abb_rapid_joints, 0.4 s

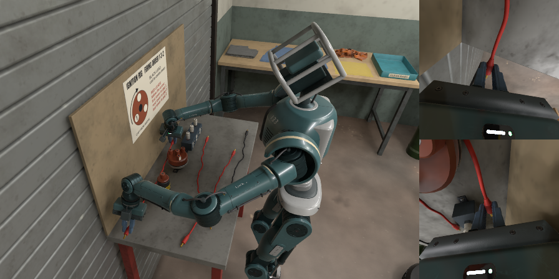R joints 72 10 -77 46 -129 91 -58, 622 -179 68, 10 -33 -94, 99 7 8, 14. L joints 70 42 -77 62 -118 81 -64, 592 395 72, 12 24 -96, -99 -7 -14, 14. Torso joints 477. Base. Camera 138 994 1012, 19 -78 -60, -97 -25 2
T_ROB_R: MoveAbsJ [71.7,9.9,-76.8,45.5,-129.0,90.7,-57.9], vmax, fine, tool0;
T_ROB_R: g_MoveTo 14.4;
T_ROB_L: MoveAbsJ [70.1,42.4,-76.7,62.1,-118.1,80.9,-64.0], vmax, fine, tool0;
T_ROB_L: g_MoveTo 14.5;
Set_torso [476.8];
Set_base [0.0,0.0,0.0];

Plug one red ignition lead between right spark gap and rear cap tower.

T_ROB_R: MoveAbsJ [76.2,20.3,-70.3,62.4,-124.2,100.4,-53.6], vmax, fine, tool0;
T_ROB_R: g_MoveTo 0.0;
T_ROB_L: MoveAbsJ [77.0,43.6,-72.5,69.8,-112.8,90.5,-59.9], vmax, fine, tool0;
T_ROB_L: g_MoveTo 0.0;
Set_base [-0.2,0.0,0.0];
